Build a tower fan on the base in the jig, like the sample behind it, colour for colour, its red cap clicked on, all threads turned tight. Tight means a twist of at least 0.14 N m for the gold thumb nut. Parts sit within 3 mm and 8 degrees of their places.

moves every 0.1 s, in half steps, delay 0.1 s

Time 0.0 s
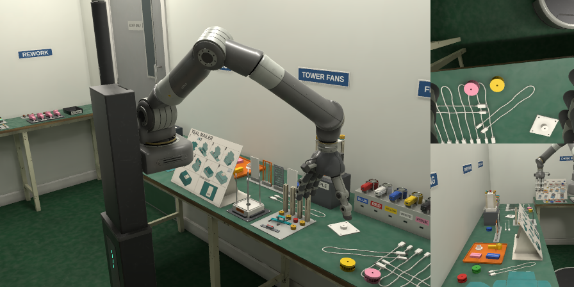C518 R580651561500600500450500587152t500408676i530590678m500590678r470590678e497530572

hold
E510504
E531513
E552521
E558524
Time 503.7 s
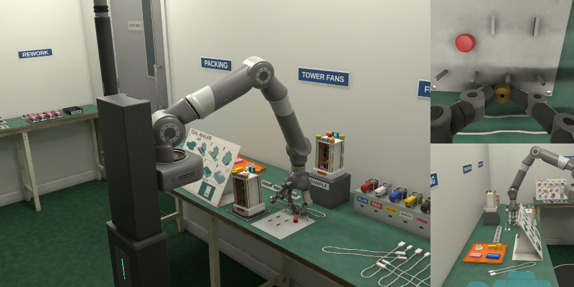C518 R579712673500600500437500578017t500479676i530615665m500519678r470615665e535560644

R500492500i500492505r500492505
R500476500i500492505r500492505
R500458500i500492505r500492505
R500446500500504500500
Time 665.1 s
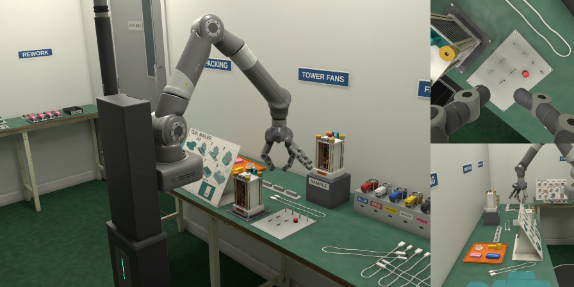C518 R560661667499600500598501479029t500473676i530625657m500525678r470623658e491521655

R566530436501554498500
R553554451499556497500
R530580474499554497500
R509598492501550498500
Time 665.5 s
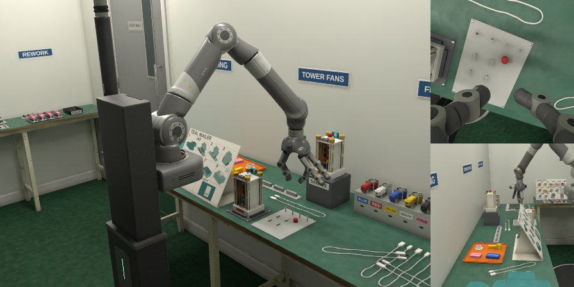C518 R574670655500600500581500441029t500473676i530625657m500525678r470623658e503529656

R501604498501548498500
R500600500499546497500
R497592501499542497500
R497574503501532498500
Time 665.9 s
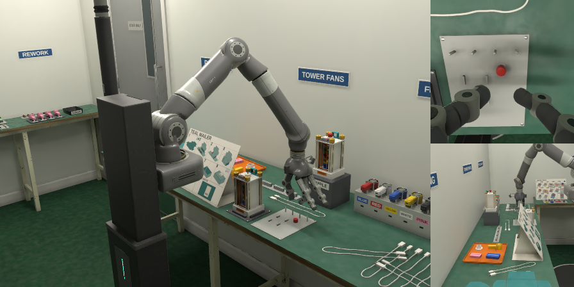C518 R575690654500600500557500418029t500473676i530625657m500525678r470623658e514544664

R497548501501522498500
R497526501501512498500
R497510501
hold
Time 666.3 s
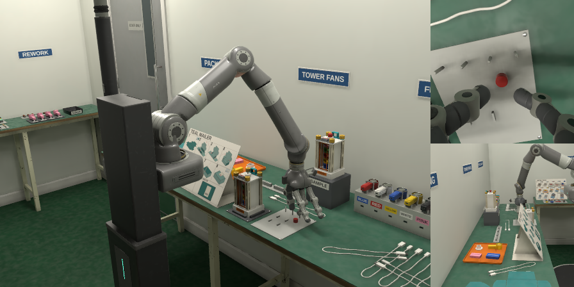C518 R574703654500600500541500409029t500473676i530625657m500525678r470623658e519552667

R500500500500500500500
hold
hold
R500506500
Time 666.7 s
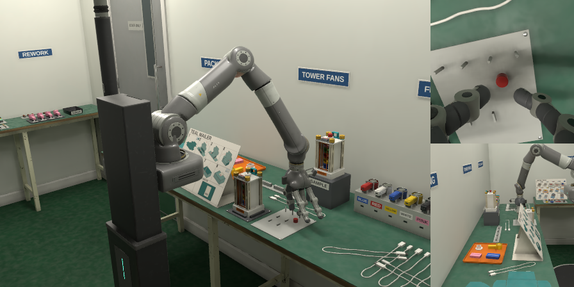C518 R574703654500600500541500409029t500473676i530625657m500525678r470623658e519552667

R500514500
R500524500
R501530498
R500530500
